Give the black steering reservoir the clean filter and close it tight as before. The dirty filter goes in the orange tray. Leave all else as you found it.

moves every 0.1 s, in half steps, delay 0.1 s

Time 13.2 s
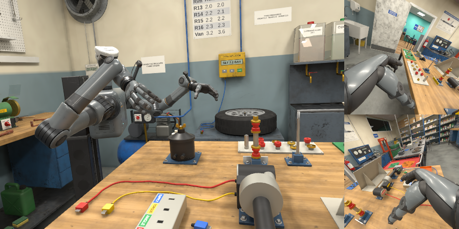C510 R485531473579559482480498402096t517487622i529606624m506607625r482607621e388553469 L548542599501552415400506502096t517513622i529394624m506393625r482393621e468571689

hold
B498500503
B491500511
B482500524
R495498502 L494496504 B473499536
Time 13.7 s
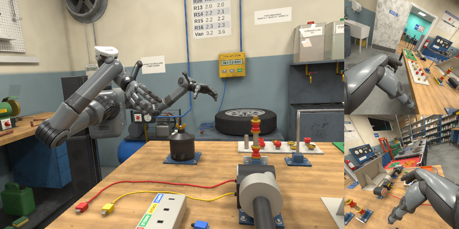C510 R486531476579559485483498401096t517487622i529606624m506607625r482607621e388553468 L545543603504552415400505499096t517513622i529394623m506393625r482393621e461571691

R494496504 B464498547
B457498555
B452497561
R498500499 L496498498 B447497567
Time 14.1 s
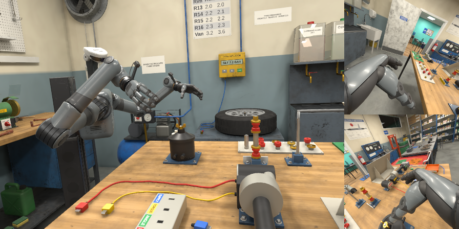C510 R485531492581559500502498400096t517487622i529606623m506607625r482607621e391552466 L518542629520552417402506480096t517513622i529394623m506393625r482393621e425571697

B443496572
L496498500 B440496574
B439496576
B439496576
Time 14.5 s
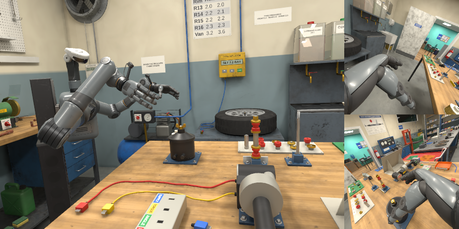C510 R479531508579559516522497402096t517487622i529606623m506607625r482607621e394552463 L484542649536552423408506461096t517513622i529394623m506393625r482393621e374571696

B441496575
B444496570
B448496564
B454497557
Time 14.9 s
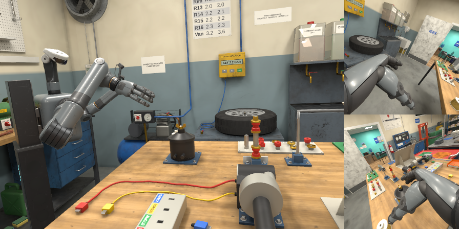C510 R471531524574559534543497410096t517487622i529606623m506607625r482607621e397552462 L444542662553552433419506441096t517513622i529394623m506393625r482393621e326571685

B461498548
R504502500 B468498538
R504502500 L506502501 B476499529
L506502501 B485499518
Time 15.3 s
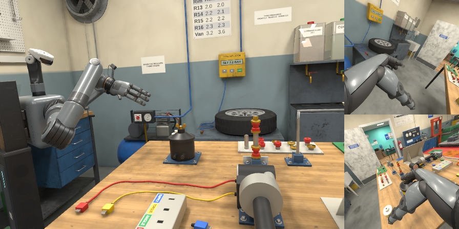C510 R463530532569559543555498416096t517487622i529606623m506607625r482607621e399552461 L419542665561552441428506431096t517513622i529394623m506393625r482393621e300571673

R503502499 L507502499 B494499507
R504502500 L506502501 B500499498
B504499490
B507499481
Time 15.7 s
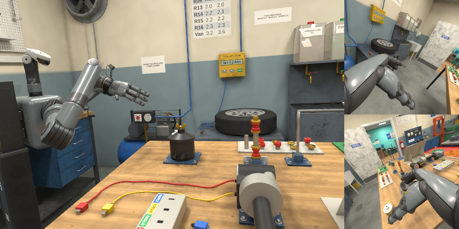C510 R464531530569559542554498416096t517487622i529606623m506607625r482607621e398553459 L421542664561552440427506432096t517513622i529394623m506393625r482393621e301571672

B510499473
R499500497 L501500498 B512499465
B515499458
B517498451
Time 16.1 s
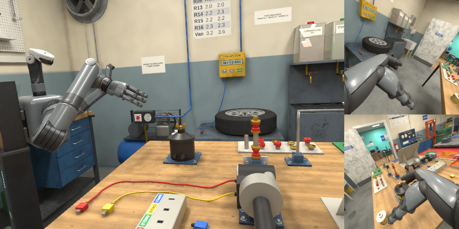C510 R464531516574559533543498410096t517487622i529606623m506607625r482607621e390553455 L439542654552552433419506442096t517513622i529394623m506393625r482393621e318571677

L503500499 B519498444
R501500498 B521498439
B523498435
B524498431
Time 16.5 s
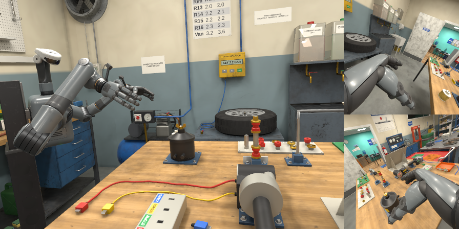C510 R461531497579559520526498404096t517487622i529606623m506607625r482607621e377553450 L461542637540552424410506457096t517513622i529394623m506393625r482393621e349571681

L501500498 B525498428
B526498425
B527497422
R499502497 B527497420
